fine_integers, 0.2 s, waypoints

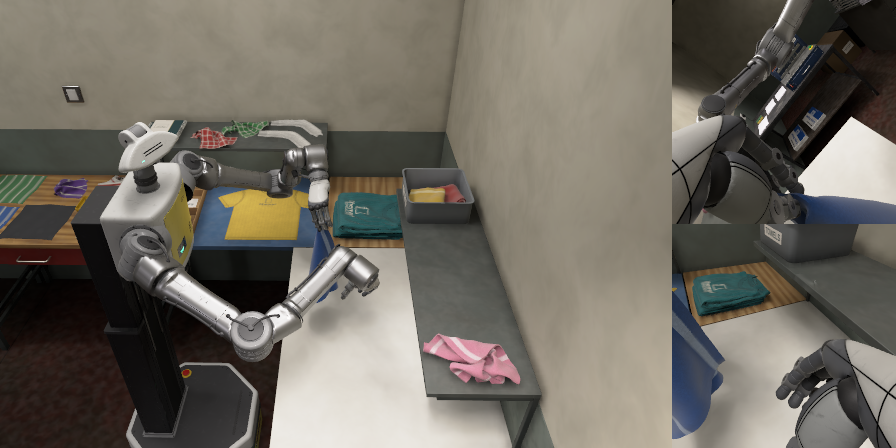R 671 -110 324, -44 20 -87, 70 69 -20, 56, tips 13 15 134, 25 87 135, 6 87 135, -11 88 132. L 574 67 449, 25 -20 -95, 9 98 -18, 0, tips 17 -43 134, 28 -57 136, 5 -57 135, -11 -54 129. Base. Camera 633 -1286 1485, -1 80 -61, 100 1 0
67069,-10954,32426,-10697,-24090,5,5561,1272,1492,13414,2479,8659,13547,633,8688,13537,-1140,8786,13157,57448,6708,44927,991,28660,-2778,0,1737,-4342,13411,2802,-5674,13607,517,-5741,13519,-1133,-5376,12915,0,0,0

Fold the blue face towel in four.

67085,-10090,32293,-10270,-23588,-655,5585,1230,1448,13412,2478,8678,13548,633,8729,13537,-1144,8813,13155,56987,6724,44907,2480,28451,-2314,0,2126,-7491,11835,2064,-3701,12627,537,-4771,13023,-1133,-5359,12906,-7,-6,0
